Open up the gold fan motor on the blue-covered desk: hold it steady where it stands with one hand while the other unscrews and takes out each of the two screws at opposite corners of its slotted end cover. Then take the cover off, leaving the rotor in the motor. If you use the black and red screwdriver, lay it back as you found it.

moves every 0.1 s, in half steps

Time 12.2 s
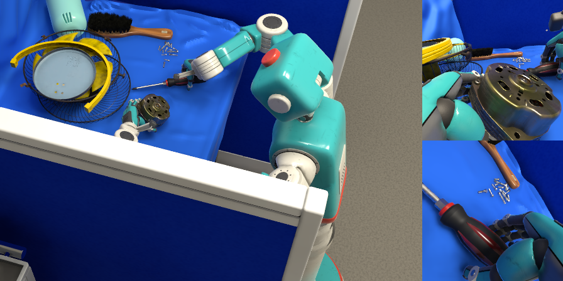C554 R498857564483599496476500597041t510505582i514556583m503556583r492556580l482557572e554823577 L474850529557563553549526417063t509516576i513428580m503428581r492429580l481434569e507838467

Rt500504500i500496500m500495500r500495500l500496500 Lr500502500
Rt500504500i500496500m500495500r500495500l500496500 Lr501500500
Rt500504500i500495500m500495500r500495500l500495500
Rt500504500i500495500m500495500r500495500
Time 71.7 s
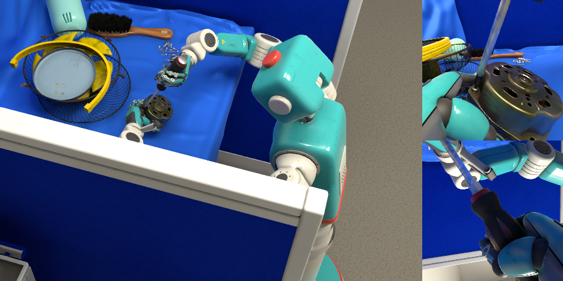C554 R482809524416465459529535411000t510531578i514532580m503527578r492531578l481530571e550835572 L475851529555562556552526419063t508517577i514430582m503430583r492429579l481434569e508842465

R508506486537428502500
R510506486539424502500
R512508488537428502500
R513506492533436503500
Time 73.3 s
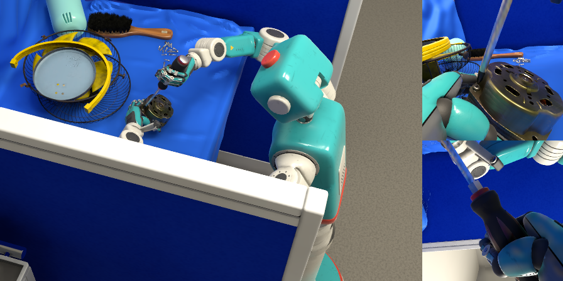C554 R482807526410461479511525404000t510531578i514532580m503527578r492531578l481531571e554833575 L475851530555562555552526419063t510517577i514430582m503430583r492429579l481434569e508842465

hold
hold
R501500494502500500500
R499504492504502499500
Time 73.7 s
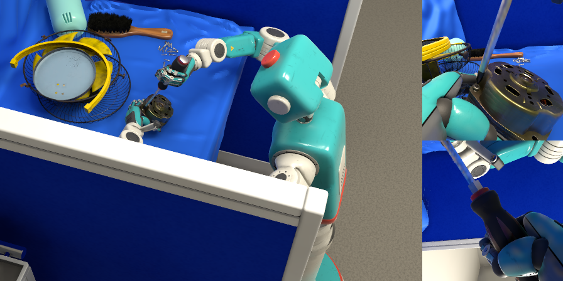C554 R482808526410461480511526404000t510531578i514532580m503527578r492531578l481531571e554833575 L475851530555562555552526419063t510517577i514430582m503430583r492429579l481434569e508842465

R497506494
R497506496502498500500
R499504494508486501500
R501504492516472499500
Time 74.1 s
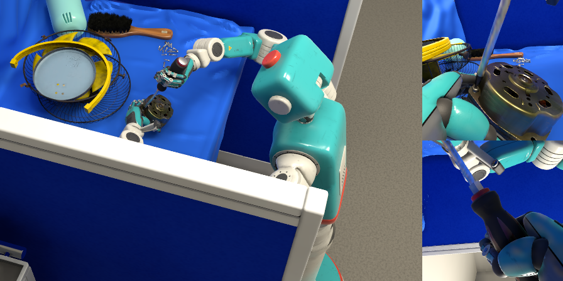C554 R481808525411463472517530406000t510531578i514532580m503527578r492531578l481531571e553834574 L476851529555562556552526419063t509517577i514430582m503430583r492429579l481434569e508842465

R502506489526454500500
R506506487533438501500
R510506486537428502500
R510506486539424502500
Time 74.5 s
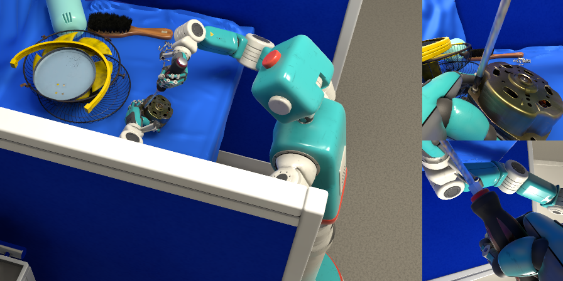C554 R483810521434475429554550432000t510531578i514532580m503527578r492531578l481531571e543833569 L475851529555562556552527419063t508517577i514430582m503430583r492429579l481434569e508842465

R512508488539426502500
R513508492535434500500
R511504496520458501500
R508500497
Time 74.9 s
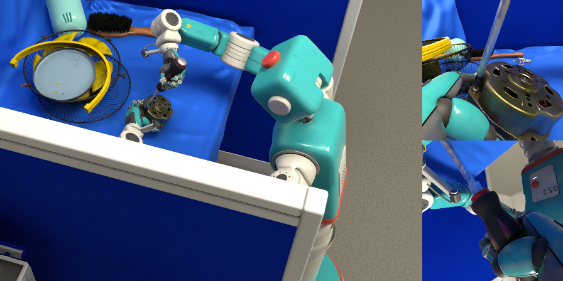C554 R485811519465491407573560467000t510531578i514532580m503527578r492531578l481531571e532822559 L475851529555562556552527419063t509517577i514430582m503430583r492429579l481434569e508842465

R510494498 Lt500491503m499510501
R510492500498504500500
R503490504482534501500
R497490507466564502500
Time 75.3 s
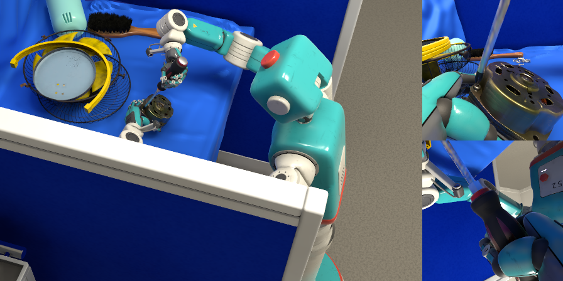C554 R485809520456487411569558457000t510531578i514532580m503527578r492531578l482531571e535824562 L475851530555562555552526419063t511517577i515430582m503430583r492429579l481434569e508842465

R494490511456580501500
R492492514454584502500
R494494515458582501500
R498496513462572500500
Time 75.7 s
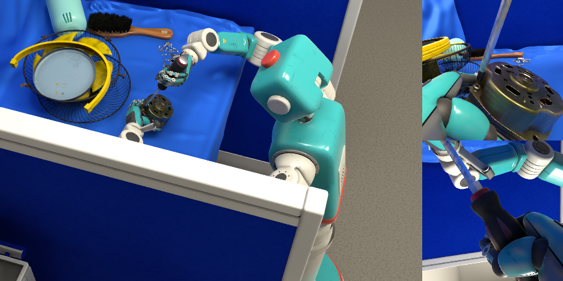C554 R482808524416466459528537412000t510531578i514532580m503527578r492531578l482531571e550834573 L475851530555562555552526419063t511517577i514430582m502430583r492429579l481434569e508842465

R501496506474542502500
R504494501
R502496498498502500500
Lt497491503m501509501
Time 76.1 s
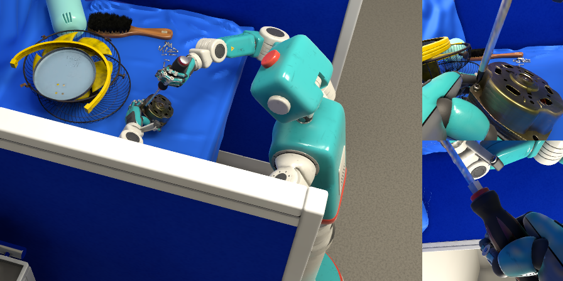C554 R482807526410462479511527404000t510531578i514532580m503527578r492531578l482531571e554833575 L476851530555562555552526419063t510517577i514430582m502430583r492429579l481434569e508842465

hold
Lt496492503i500518503
Lt497494502i499516503m500507501
Lt497495501i499514502m500506500r500499500
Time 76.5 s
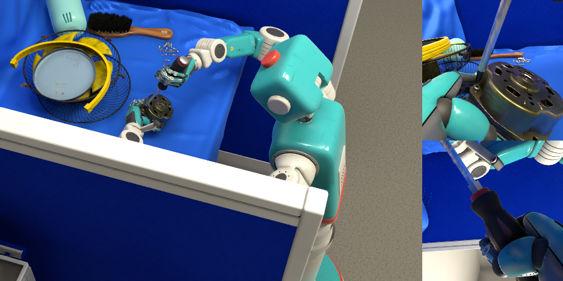C554 R482807526410462479511527404000t510531578i514532580m503527578r492531578l482531571e554833575 L475851530555562555552526419063t509518577i515430582m503430583r492429579l481434569e508842465

Lt498496501i499512503
Lt498497500m500505500
Li499512503
Lt497498500
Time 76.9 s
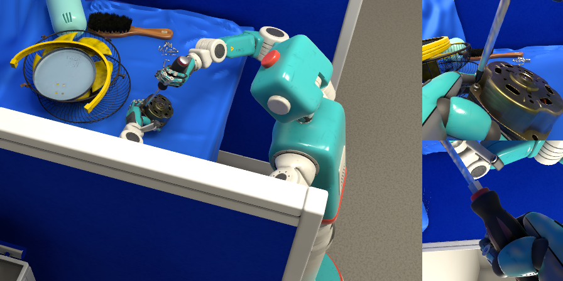C554 R482807526410462479511527404000t510531578i514532580m503527578r492531578l482531571e554833575 L476851530555562555552526419063t510517576i514429582m503429582r492428579l481434569e508842465

Lt497499500i499512503
R502500500 Li499511503
R502504500
R500506498500502498500l500499499 Lm500504501
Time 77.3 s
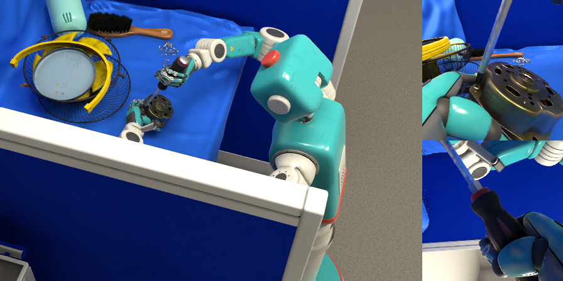C554 R482808526410462479511527404000t510531578i514532580m503527578r492531578l482531571e554833575 L475851530555562555552526419063t509519575i514430582m503430582r492428579l481434569e508842465

R497506496500500498500
R499504494508486499500
R501504492516472499500
R502504489525454502500 Lt500498500i500510502m499504500
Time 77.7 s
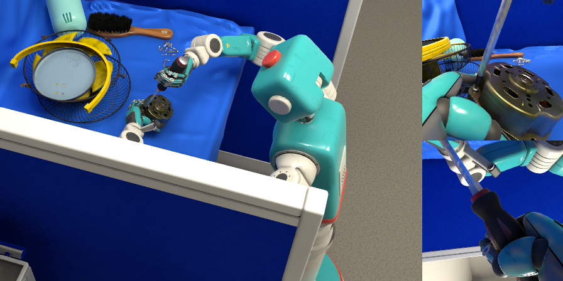C554 R482809525413465465524533409000t510531578i514532580m503527578r492531578l482531571e552835573 L476851530555562556552526419063t508518575i514429582m503430583r492428579l481434569e508842465

R506506487533438503500
R510506486537428502500
R512506486539426502500
R512506488539428502500
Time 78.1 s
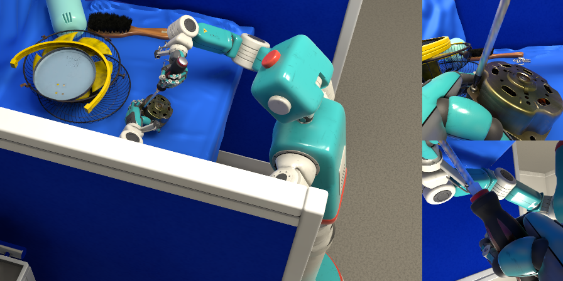C554 R484810521444480420562554443000t510531578i514532580m503527578r492531578l482531571e540830566 L475851530555562556552526419063t509518575i514429581m502429582r492428579l481434569e508842465

R512506490535434502500
R511502494522458500500
R510500496
R510494498
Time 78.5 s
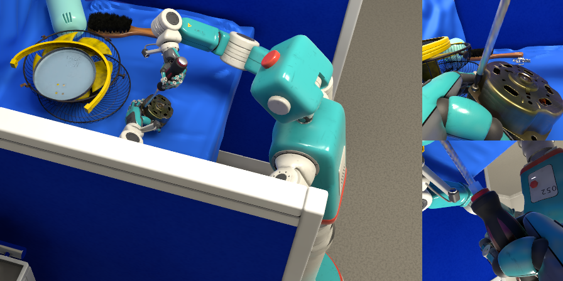C554 R486811520465491407573560467000t510531578i514532580m503527578r492531578l482531571e532822559 L476851530555562555552526419063t510518575i515429581m503429582r492428579l481434569e508842465

R510492500498504500500
R502490502482532501500
R495490505466564502500
R494490511458582501500
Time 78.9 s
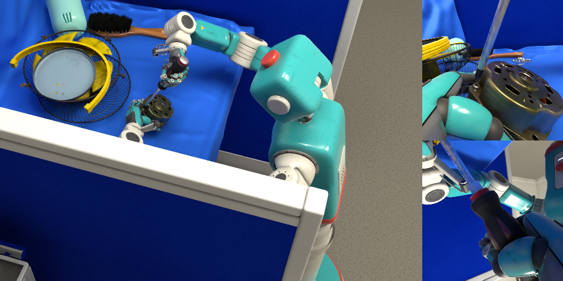C554 R484809521438477425558552437000t510531578i514532580m503527578r492531578l482531571e538828566 L476851530555562555552526419063t510518575i515429581m503429582r492428579l481434569e508842465

R494492513455586499500
R494496513455582499500
R496496513462570500500
R501496506476542502500
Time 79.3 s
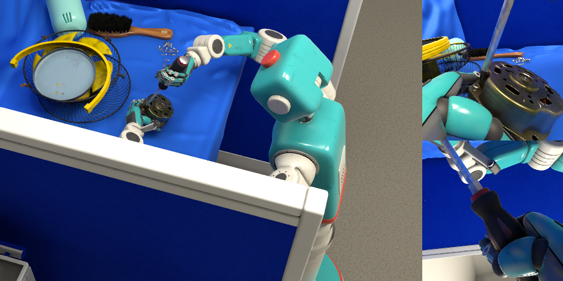C554 R482808526410463476514528405000t510531578i514532580m503527578r492531578l482531571e553834574 L476851530555562555552526419063t510518575i515429581m503429582r492428579l481434569e508842465

R504494501
R502496498 Lt497499501i499510503m501504501
hold
hold
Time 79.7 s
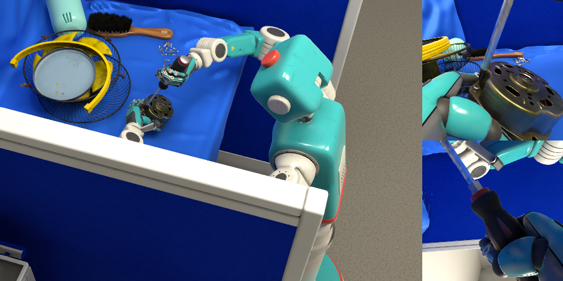C554 R482807526410462480511526404000t510531578i514532580m503527578r492531578l482531571e554833575 L476851530555562555552526419063t509519575i515430582m503430582r492428579l481434569e508842465

hold
R501500496
R499502494498500500500
R497504492
R497506494502498500500 Lt500498500i498510502
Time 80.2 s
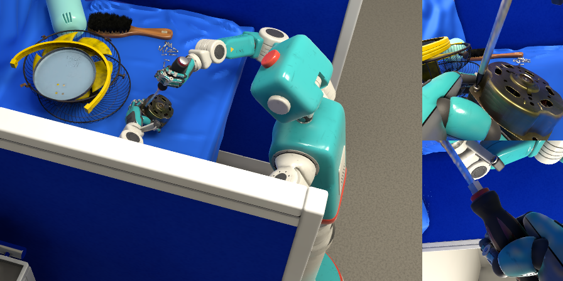C554 R482808526410462480511525404000t510531578i514532580m503527578r492531578l482531571e554834575 L476851530555562555552526419063t509519576i515430582m504430582r492428579l481434569e508842465

R499504494508486501500
R501504492516472499500
R502504487526454500500
R506506487533438501500
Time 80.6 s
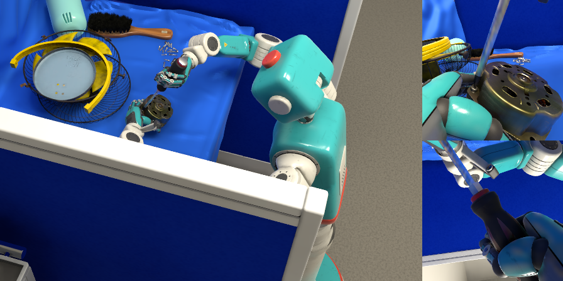C554 R481809523415466459529536411000t510531578i514532580m503527577r492531578l482531571e549836572 L476851530555562556552526419063t509518575i514429581m503429582r492428579l481434569e508842465

R510506486536428500500
R512506486538424500500
R514506487538426500500
R515506491535434500500 Li500510503m499505501
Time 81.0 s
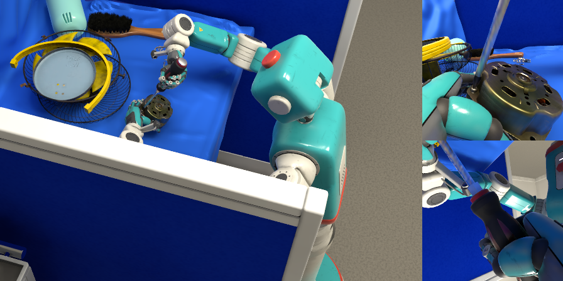C554 R484810520449484415567555450000t510531578i514532580m503527577r492531578l482531571e536827563 L475851529555562556552527419063t509518575i514429581m503429582r492428579l481434569e508842465

R511502494520460501500
R508498497508484501500
R510496498
R510492500496504501500
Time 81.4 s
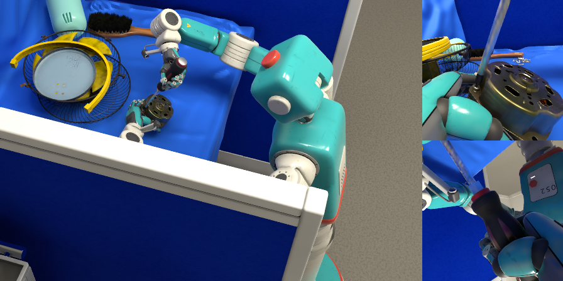C554 R486811519465492406574559468000t510531578i514532580m503527577r492531578l482531571e532821559 L476851530555562555552526419063t510518575i515429582m503430582r492428579l481434569e508842465

R502490502482534501500
R495490505466564502500
R494490511458580501500
R494492513455586499500
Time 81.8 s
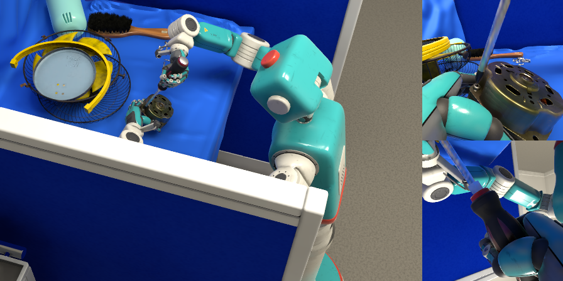C554 R484808521433475430554549431000t510531578i514532580m503527577r492531578l482531571e542831568 L476851530555562555552526419063t510518575i515429582m503430583r492428579l481434569e508842465

R494494513456582501500
R496494513462572502500
R501496508476542502500
R504496501489514504500
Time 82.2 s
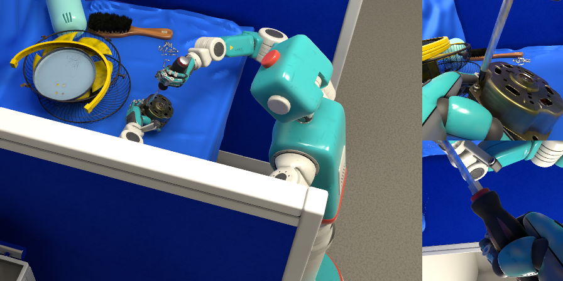C554 R482807525410463478512527404000t510531578i514532580m503527577r492531578l482531571e554833575 L476851530555562555552526419063t510518575i514429582m503430583r492428579l481434569e508842465

hold
R501496496500500500500t505524484i498481486l499498500
hold
R504498497 Lt498499500i499511502m501504500
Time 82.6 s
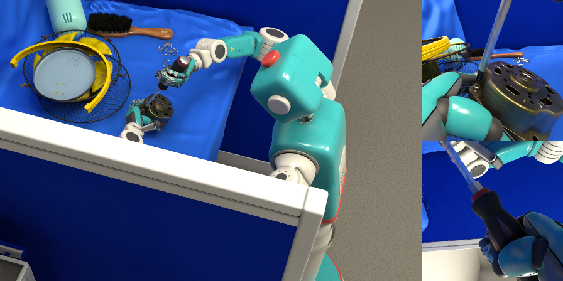C554 R482807525410462479511526404000t510531578i514532580m503527577r492531578l481532571e554833575 L476851530555562555552526419063t510518575i515429582m503430583r492428579l481434569e508842465

hold
R500500500
R498504500
R498506498500502498500
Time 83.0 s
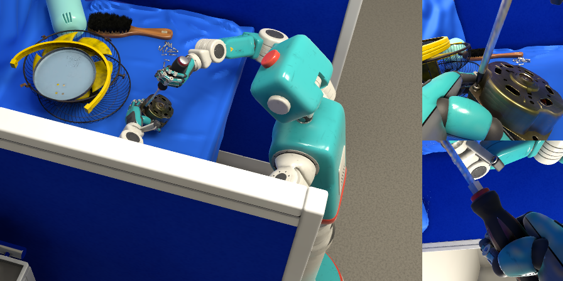C554 R481808526410462479511525404000t510531578i514532580m503527577r492531578l481532572e554834575 L476851530555562555552526419063t510518575i515430581m503430582r492428579l481434569e508842465

R497506496502500500500
R499504494508486501500
R501504492516472499500 Li499509503
R502504487524454500500
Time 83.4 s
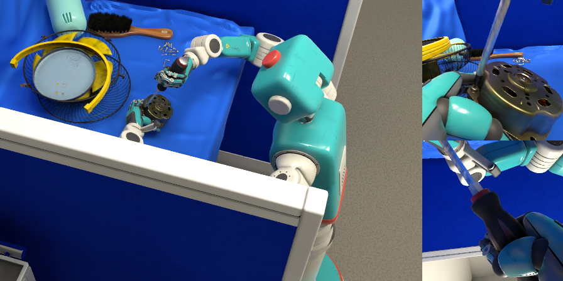C554 R481809525412464469520531407000t510531578i514532580m503527577r492531578l481531571e551836573 L476851530555562556552526419063t509518575i514429581m503429582r492428579l481434569e508842465

R506504485533438501500
R510506486537428502500
R512508488539426502500
R512508488539428502500
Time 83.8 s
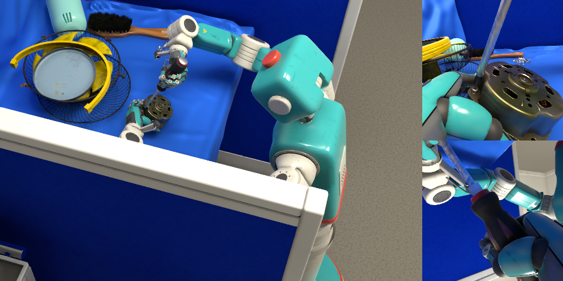C554 R484810521443480420562553443000t510531578i514532580m503527577r492531578l481531571e540830566 L475851529555562556552527419063t509518575i514429581m503430582r492428579l481434569e508842465

R512506490535434500500
R511504494522458500500
R510500496i498481487l501498499
R510496498 Lt501499501m499504501
